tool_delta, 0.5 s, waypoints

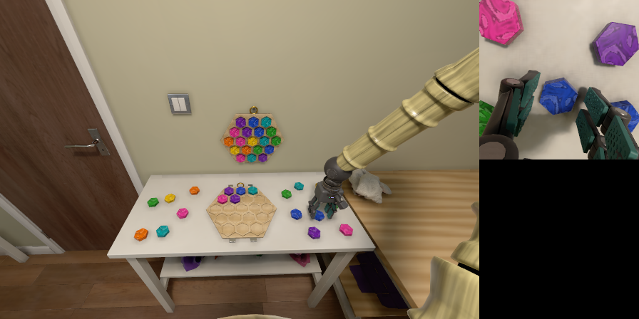R 334 624 481, 0 100 0, -100 0 0, 57. Base. Head -13 36. Camera 660, 0 59 81, 100 0 0

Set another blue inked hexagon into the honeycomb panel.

R500500509500500500500 B500500500
